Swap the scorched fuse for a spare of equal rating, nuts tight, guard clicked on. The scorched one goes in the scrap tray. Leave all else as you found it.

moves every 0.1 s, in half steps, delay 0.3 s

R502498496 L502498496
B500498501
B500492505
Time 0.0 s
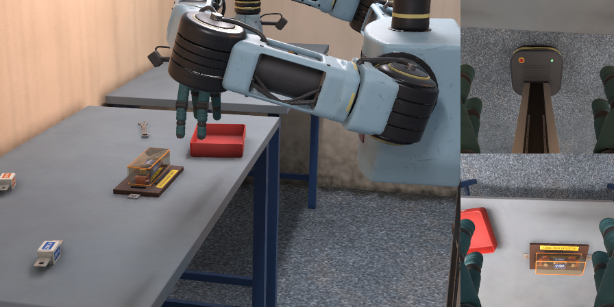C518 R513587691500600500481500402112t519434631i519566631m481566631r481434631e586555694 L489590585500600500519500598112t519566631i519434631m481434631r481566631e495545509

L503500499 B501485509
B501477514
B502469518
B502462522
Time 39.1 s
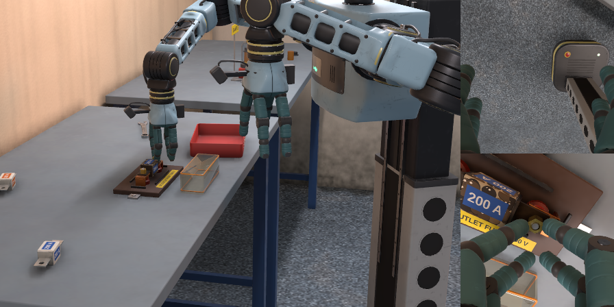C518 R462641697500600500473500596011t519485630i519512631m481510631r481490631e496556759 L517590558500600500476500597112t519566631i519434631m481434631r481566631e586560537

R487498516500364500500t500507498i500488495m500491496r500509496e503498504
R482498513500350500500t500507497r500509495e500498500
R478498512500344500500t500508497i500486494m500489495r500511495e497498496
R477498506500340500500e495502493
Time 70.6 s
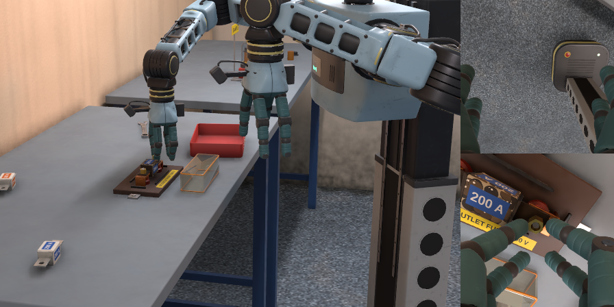C518 R462640696500600500474500597013t518486631i519515631m481514631r481486631e496556759 L517590558500600500476500597112t519566631i519434631m481434631r481566631e586560537

R498500508500456500500t500509496i500487494m500489495r500511495
R496498512500428500500t500511495i500484492m500486493r500514493
R493498514500406500500i500485493m500490495r500510495
R488498514500392500500t500511496i500484493m500491496r500509496e503498504
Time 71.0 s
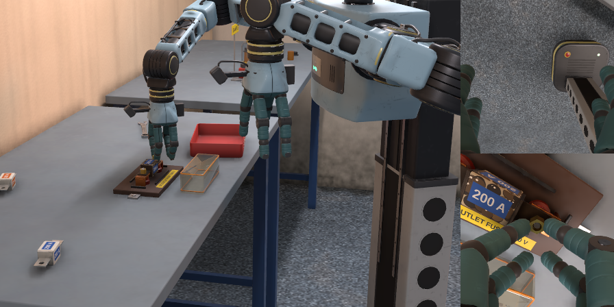C518 R462640697500600500467500594009t518487631i519513631m481510630r481490630e496556759 L517590558500600500476500597112t519566631i519434631m481434631r481566631e586560537

R487498513499384502500e500500500
R486490515499400502500e503498504
R488478519500434500500e507494508
R485474535500466500500e515496519
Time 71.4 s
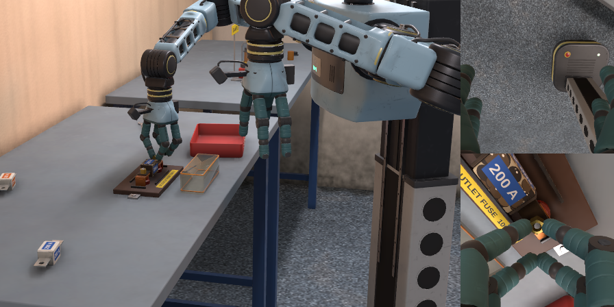C518 R460640699500600500425500566008t518488631i519512630m481506628r481494628e497557760 L517590558500600500476500597112t519566631i519434631m481434631r481566631e586560537

R474484561500484500500e522498527
R468500580500490500500
R466516586500492500500
R470526577500492500500
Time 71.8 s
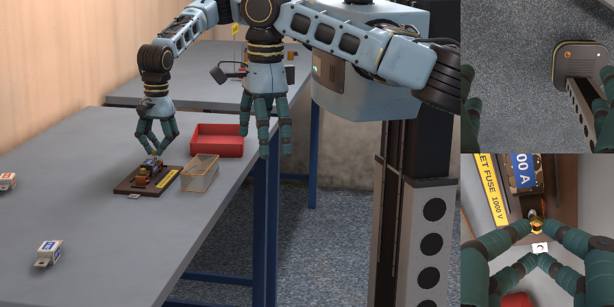C518 R458637702500600500406500534008t518488631i519512630m481506628r481494628e498556761 L517590558500600500476500597112t519566631i519434631m481434631r481566631e586560537

R475532563502492501500
R482536549502492501500
R486538538502492501500
R492538525500492500500
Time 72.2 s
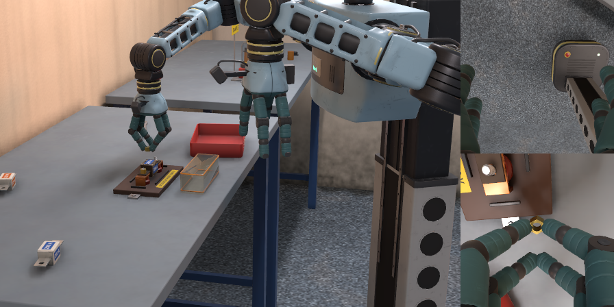C518 R452639715500600499404501529008t518488631i519512630m481506628r481494628e502558766 L517590558500600500476500597112t519566631i519434631m481434631r481566631e586560537

R495536513500492500500
R499532506
R501528503
R501522503
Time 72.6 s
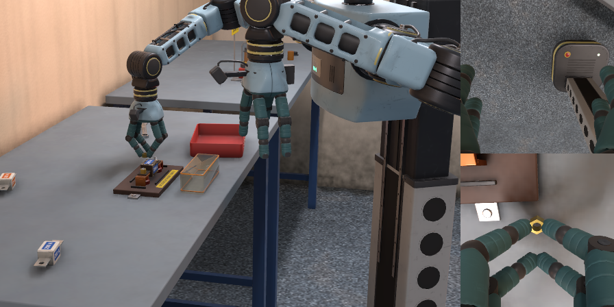C518 R450646721501600500403501525008t518488631i519512630m481506628r481494628e503560767 L517590558500600500476500597112t519566631i519434631m481434631r481566631e586560537

hold
R502504501499500502500
R502504501
hold
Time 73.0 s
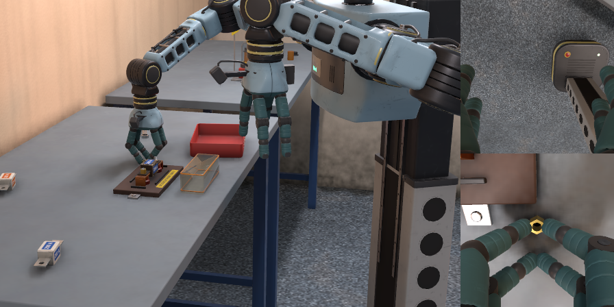C518 R449650721501600500403501523008t518488631i519512631m481506628r481494628e502562766 L517590558500600500476500597112t519566631i519434631m481434631r481566631e586560537

hold
R500500500
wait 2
R502500501
hold
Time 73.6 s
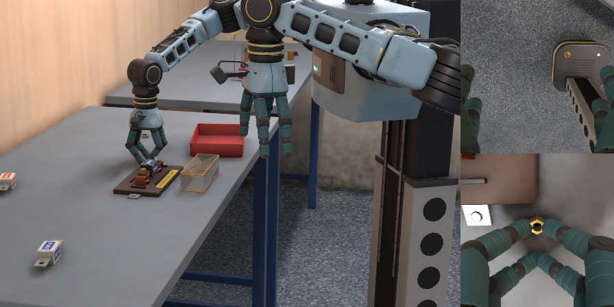C518 R449650721500600499403500523008t518488631i519512631m481506628r481494628e502562767 L517590558500600500476500597112t519566631i519434631m481434631r481566631e586560537

hold
hold
Rm500492496r500508496
Rm500493496r500507496
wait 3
Rt500508497i500487495m500495497r500505497
Rt500503499i500495498m500500499r500500499
R502504501t500499500i500501500m500503500r500497500
Rt500497500i500503500m500505501r500495501
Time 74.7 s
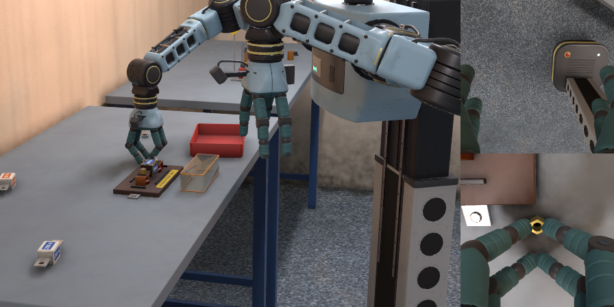C518 R449650721500600499403500523008t518488631i519512631m481506628r481494628e502562767 L517590558500600500476500597112t519566631i519434631m481434631r481566631e586560537

Rt500495500i500505500m500506501r500494501
Rt500493500i500507500m500509502r500491502
Rt500492500i500508500m500509502r500492502
Rt500492501i500508501m500507502r500493502
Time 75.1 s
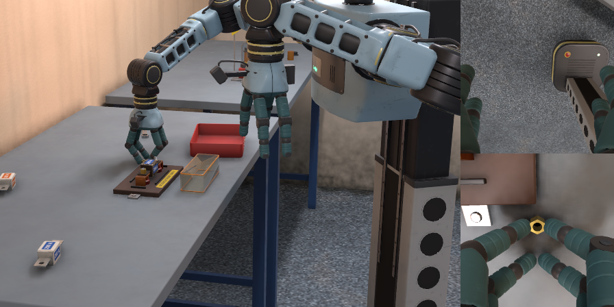C518 R449650721500600499403500523011t518487631i519514631m481509628r481491628e502562767 L517590558500600500476500597112t519566631i519434631m481434631r481566631e586560537

Ri500507501
Rt500497501i500503501m500504501r500497501
Rt500502499i500495499m500497499r500504499
R502502501t500507498i500488497m500490497r500511497
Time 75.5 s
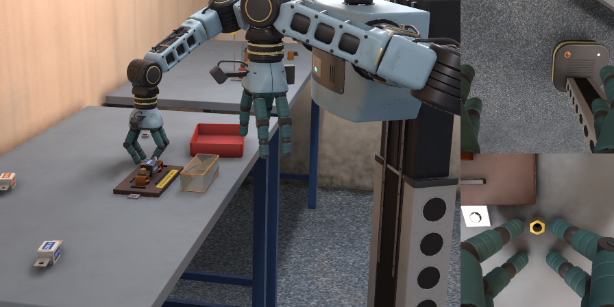C518 R449650721500600499403500523024t518480630i519520630m481517630r481482630e502562767 L517590558500600500476500597112t519566631i519434631m481434631r481566631e586560537

R502500501500498500500t500511497i500483495m500485495r500515495
R500480500500484500500
R497454496502462501500t500504500i500495499m500495499r500505499
R493430479502424501500t500497502i500505503m500508504r500492504
R488420453500390500500i500506503r500491504
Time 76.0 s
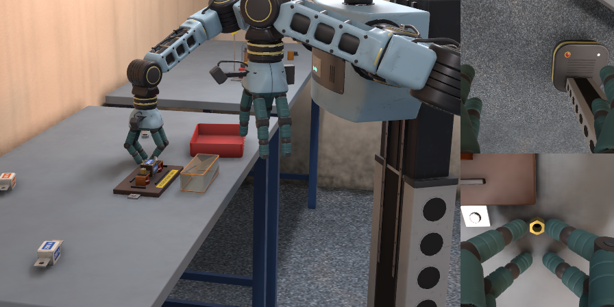C518 R449650721500600499403500523011t518485629i519512628m481510628r481490628e502562767 L517590558500600500476500597112t519566631i519434631m481434631r481566631e586560537

R487426419500366500500i500504502e467470459
R488436391500354500500t500496501i500505501m500508502r500492502
R492452370500350500500i500504500m500506501
R494464360500350500500t500498500
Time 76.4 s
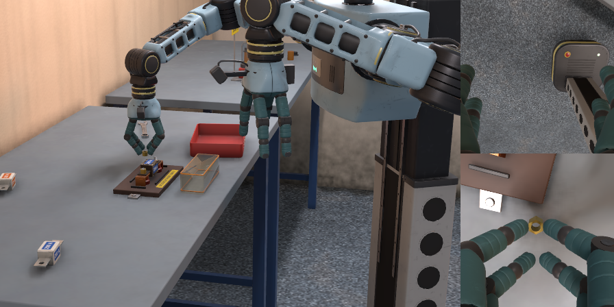C518 R448642718500600500401500489014t518484630i519514630m481511630r481488630e502560766 L517590558500600500476500597112t519566631i519434631m481434631r481566631e586560537

R501478360500350500500r500498500e446494403
R505488366500350500500e453498402
R509498377500348500500e463502410
R512506392500350500500e470512418
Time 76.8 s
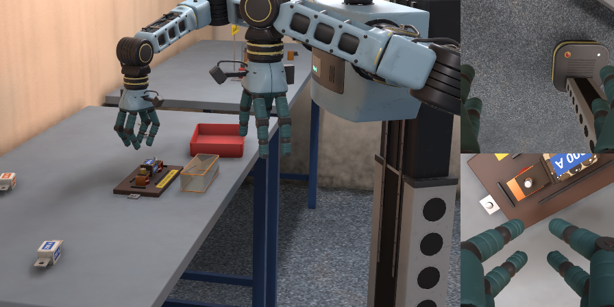C518 R446633699500600500440500420022t518481631i519519631m481518631r481481631e494556755 L517590558500600500476500597112t519566631i519434631m481434631r481566631e586560537

R515516413497360501500e479516436
R515524436497374501500e485518450
R511522461497412501500
R507512481499450502500
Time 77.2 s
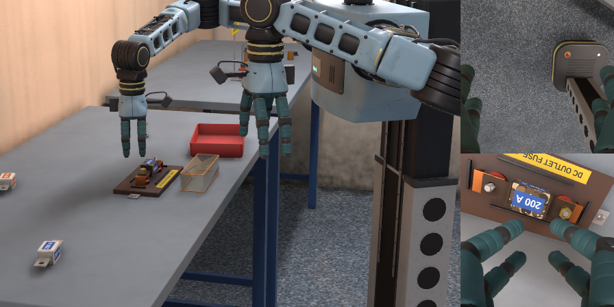C518 R447632679500600501520501402023t518481631i519519631m481519631r481481631e487556740 L517590558500600500476500597112t519566631i519434631m481434631r481566631e586560537

R504504496500480500500
hold
hold
hold
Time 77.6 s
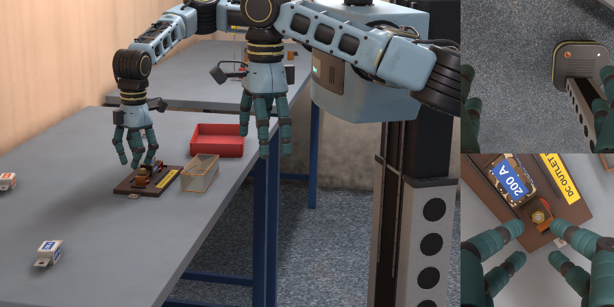C518 R448635670500600500569500428023t518481631i519520631m481519631r481481631e485559734 L517590558500600500476500597112t519566631i519434631m481434631r481566631e586560537

R501508503t500501499i500498499m500497499r500503499
R503516504t500505499i500492498m500491498r500508498
R503522504t500501500i500497499m500497499r500503499
R504520502t500505499i500493498m500492498r500508498
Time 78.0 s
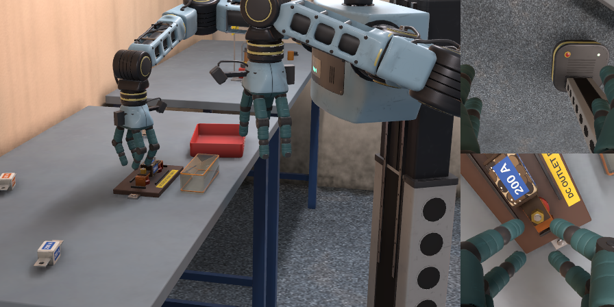C518 R449635670500600500571500430023t518481631i519519631m481519631r481481631e485559734 L517590558500600500476500597112t519566631i519434631m481434631r481566631e586560537

R502520501t500500501i500500501m500499500r500501500
R502516501t500504499i500494499m500494498r500506498
R502512501t500498501i500503502m500505502r500496502
hold
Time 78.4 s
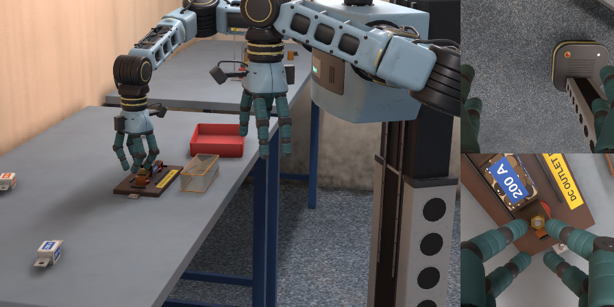C518 R449639670500600500571500430013t518485630i519514629m481513630r481487630e485560733 L517590558500600500476500597112t519566631i519434631m481434631r481566631e586560537

Rt500498501i500505502r500495502
Ri500503501
Ri500501500m500501500
hold
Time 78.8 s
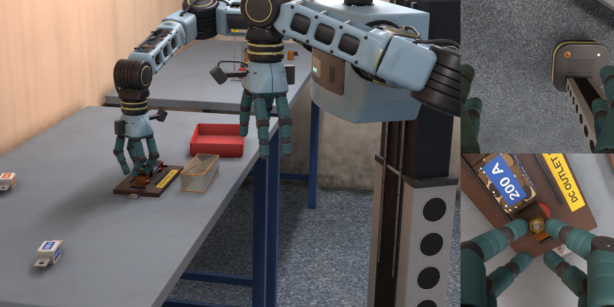C518 R449641670500600500571500430015t518484631i519515631m481515631r481485631e485561733 L517590558500600500476500597112t519566631i519434631m481434631r481566631e586560537

Rt500505500i500494500m500494500r500505500
hold
Rt500505500r500505500
Rt501500500i500499500m500494500r500505500
Rm500494500r500505500
Rt500500499m500494500r500505500
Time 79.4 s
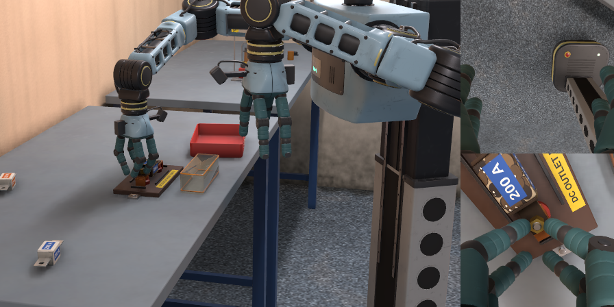C518 R449641670500600500571500430011t518487631i519514632m481512631r481488631e485561733 L517590558500600500476500597112t519566631i519434631m481434631r481566631e586560537

Rt500502500i500497499m500498500
Rt500517492i500474486m500477486r500523487
Rt500531480i500456465m500460464r500540465
Rt500539468i500449445m500454444r500546445
R504498502499492502500t500537470i500450446m500455445r500545446
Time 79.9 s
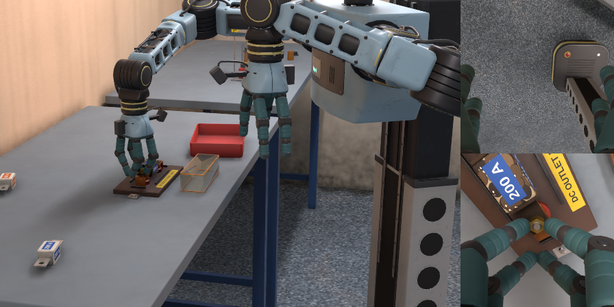C518 R449641670500600500571500430010t519487631i519513632m481506632r481493631e485561733 L517590558500600500476500597112t519566631i519434631m481434631r481566631e586560537

R506498501499478502500t500536472m500455446r500545447
R506504501499464502500i500454449
R509504500500454500500i500455451
R509504500500446500500
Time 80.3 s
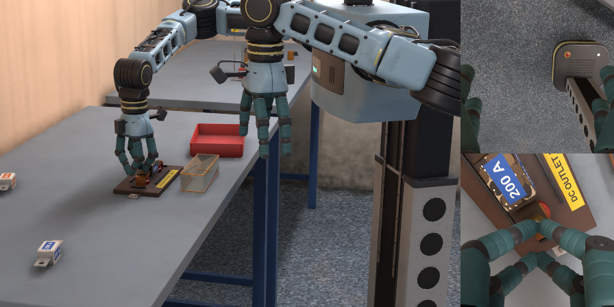C518 R449640669500600500573500431000t519493628i519506629m481504630r481495630e485561733 L517590558500600500476500597112t519566631i519434631m481434631r481566631e586560537

R512504499500436500500e499502497
R513504500500424500500
R517506502500408500500
R521506504500392500500e502498505
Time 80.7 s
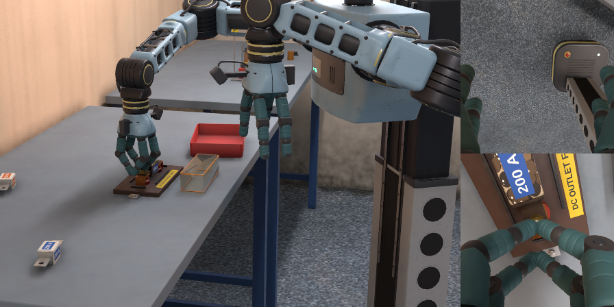C518 R450640669500600500588500452000t519493628i519506629m481504630r481495630e485562734 L517590558500600500476500597112t519566631i519434631m481434631r481566631e586560537

R521506506500374500500
R524506510500360500500
R521506515499354502500
R519506516499376502500e504502518
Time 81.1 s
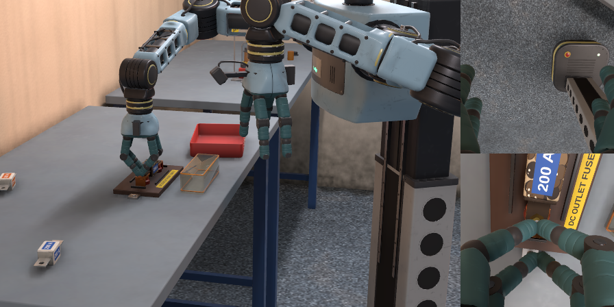C518 R452640668500600500600500502000t519493628i519506629m481504630r481495630e485562734 L517590558500600500476500597112t519566631i519434631m481434631r481566631e586560537

R512506513500420500500
R504506509500460500500
hold
hold
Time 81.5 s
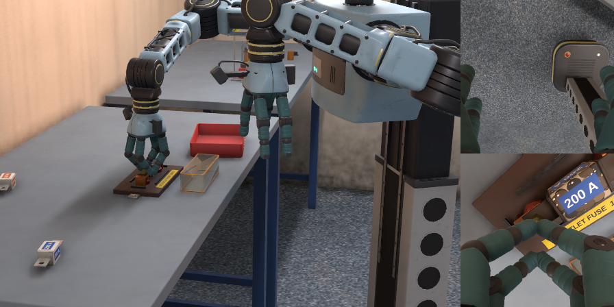C518 R456640670499600499573501568000t519493628i519506629m481504630r481495630e486562737 L517590558500600500476500597112t519566631i519434631m481434631r481566631e586560537

hold
R500504504t499532475i500456452m500455447r500544448
R500502504t499524484i500463468m500462464r500537465
Rt500507497i500486492m500487490r500513490
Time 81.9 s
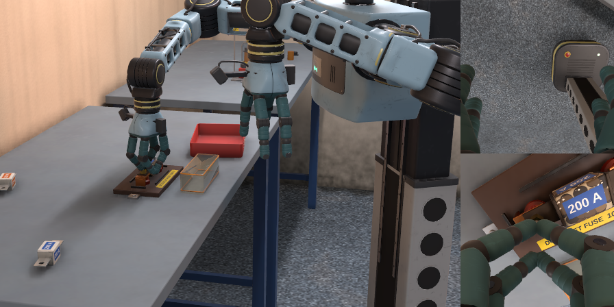C518 R456640670500600500565500576000t519493628i519506629m481504630r481495630e486561737 L517590558500600500476500597112t519566631i519434631m481434631r481566631e586560537

R500500504t500492503i500508502m500509501r500491501
Rt500490503i500511502m500512501r500489501
R501500503t500488504i500513503r500490502
R501500503500502500500t500490503i500511502
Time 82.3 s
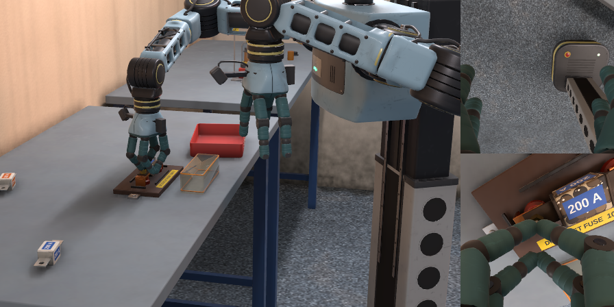C518 R456640670500600500565500576000t519493628i519506629m481505630r481494629e486561737 L517590558500600500476500597112t519566631i519434631m481434631r481566631e586560537

R502498501500510500500t500497501i500504501
R498500499500536500500t500501500i500503501
R495500497500566500500i500503501
R488502494500604500500t500502499e496502482
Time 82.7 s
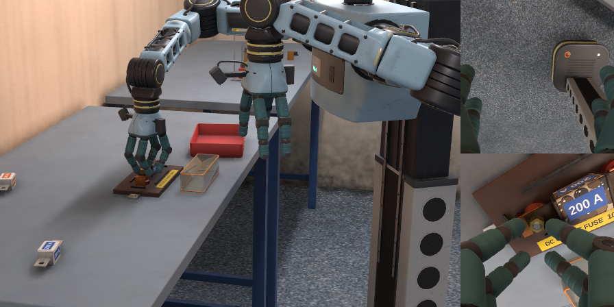C518 R456640670500600500565500576019t519481632i519516630m481516631r481485631e486561737 L517590558500600500476500597112t519566631i519434631m481434631r481566631e586560537

R483502494500632500500e495500479
R478502495498648499500i500501500e496500482
R478502500498656499500i500499500e496502485
R477502506500658500500e498502490
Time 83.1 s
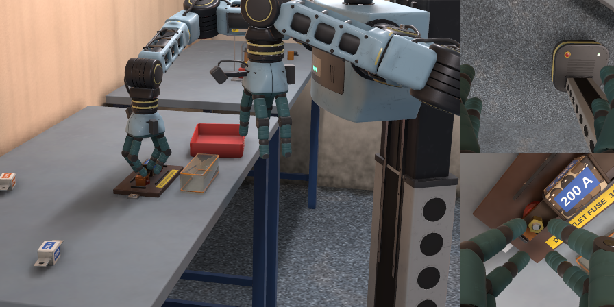C518 R454640669500600500589500545019t519483631i519518631m481516631r481484631e486562736 L517590558500600500476500597112t519566631i519434631m481434631r481566631e586560537

R478502512500660500500e499498493
R482500518500660500500e500498500
R486502520500652500500e501498503
R490500515500610500500
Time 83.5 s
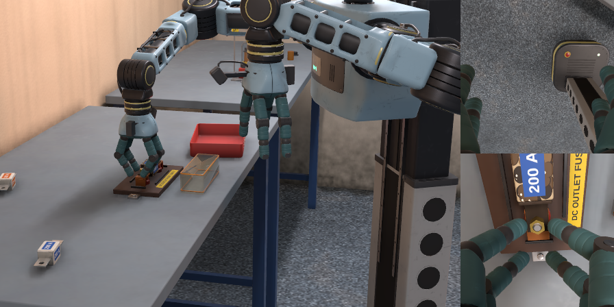C518 R450640669500600500592500461018t519483631i519517631m481516631r481484631e485562734 L517590558500600500476500597112t519566631i519434631m481434631r481566631e586559537

R495500511500562500500
hold
R502500505t500499501
hold
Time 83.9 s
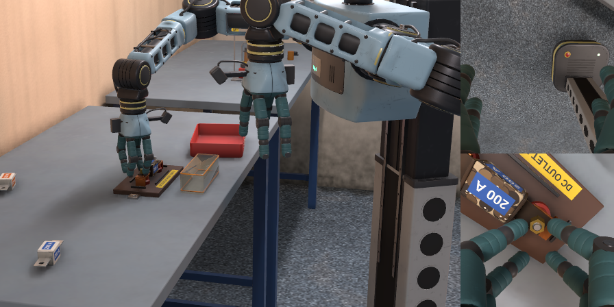C518 R448641671500600500540500408017t519484630i519517631m481516631r481484631e485561734 L517590558500600500476500597112t519566631i519434631m481434631r481566631e586560537

Rt500498501
hold
Rt500504500i500495500m500495500r500505500
hold
R503500504499494502500t500504500i500495500r500505500
R504498502499488502500t500501499i500497499m500498499r500502499
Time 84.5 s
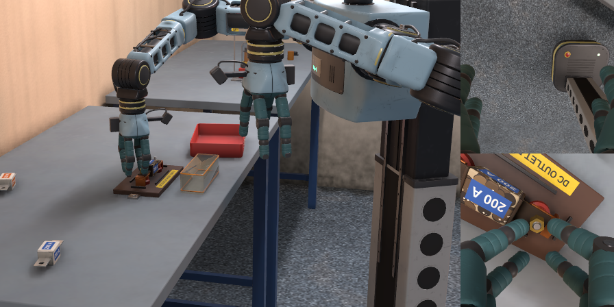C518 R448641671500600500534500406016t518485631i519517631m481516631r481484631e485561734 L517590558500600500476500597112t519566631i519434631m481434631r481566631e586560537

R504498497499470502500t500505498i500491496m500493497r500507497
R505500494500450500500t500508496i500484493m500488494r500512494
R509500491500418500500t500509496i500483492m500487494r500513494
R514498489500386500500t500510496r500510495e499500493
